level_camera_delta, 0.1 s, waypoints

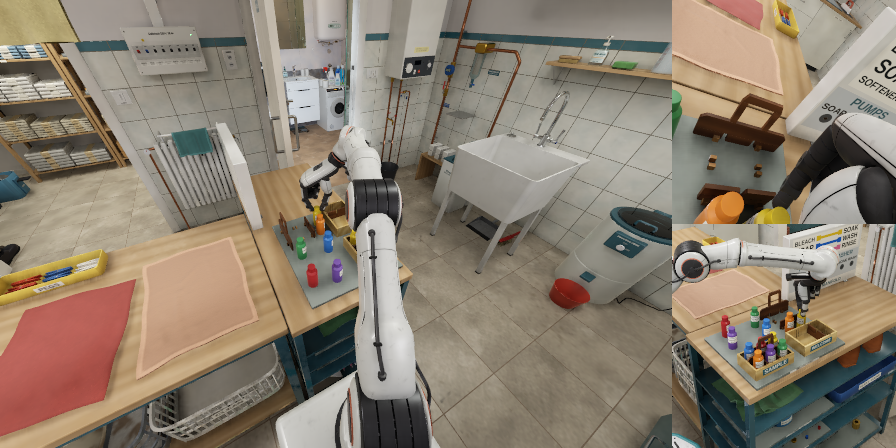R -78 566 761, 0 100 -1, -100 0 -3, 6, tips 22 45 176, 23 84 178, 9 61 100, -14 57 89, -30 56 80. Base. Camera 670, 0 65 76, 100 0 0

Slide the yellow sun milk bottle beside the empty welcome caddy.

R493491511500513500494t501515496i502486495m500500494r500501495l500502496 B500500500
